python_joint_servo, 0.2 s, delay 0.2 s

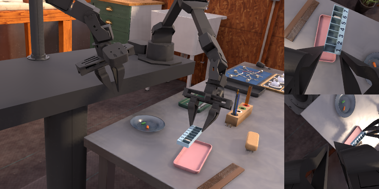R joints 49 20 94 5 48 64, 381 -88 192, 17 29 -94, 28 90 33, 13. L joints 29 44 79 36 40 107, 525 124 73, 12 -50 -86, -97 -23 -1, 35. Camera 930 -585 489, -62 68 -38, 71 70 9
right.servo_j([0.848, 0.342, 1.635, 0.082, 0.830, 1.113])
right.gripper.move(0.013)
left.servo_j([0.506, 0.775, 1.377, 0.628, 0.702, 1.873])
left.gripper.move(0.035)

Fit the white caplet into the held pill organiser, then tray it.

right.servo_j([0.848, 0.326, 1.655, 0.082, 0.829, 1.113])
right.gripper.move(0.012)
left.servo_j([0.496, 0.850, 1.361, 0.664, 0.618, 1.874])
left.gripper.move(0.030)
